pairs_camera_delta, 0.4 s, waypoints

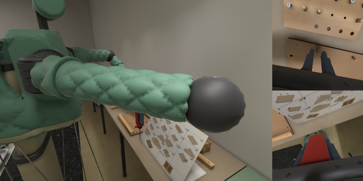R 21 173 853, 3 93 35, 33 33 -89, 42. L 35 206 1323, 3 93 35, 45 31 -84, 20. Base. Camera 1515, -3 -93 -36

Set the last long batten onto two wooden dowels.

R: position x=-1 y=-1 z=+0 rotation rx=+0.0 ry=+0.0 rz=-0.1 grip=-10 | L: position x=+39 y=-42 z=-34 rotation rx=+0.1 ry=+7.2 rz=+2.7 grip=+39 | base forward=+0 left=+0 turn_left=+0.0
